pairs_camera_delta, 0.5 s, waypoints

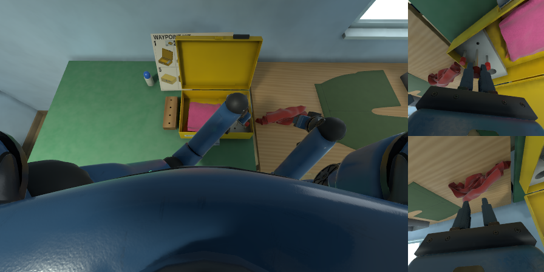R 422 -64 706, 17 -20 97, -95 -28 11, 28. L 165 -82 754, 24 11 96, -70 -66 26, 17. Base. Head 0 69. Camera 834, 0 -36 -93

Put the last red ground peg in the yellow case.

R: position x=+0 y=+0 z=+0 | L: position x=-1 y=+3 z=+8 rotation rx=-2.0 ry=-1.9 rz=+0.7 grip=-10 | base forward=+0 left=+0 turn_left=+0.0
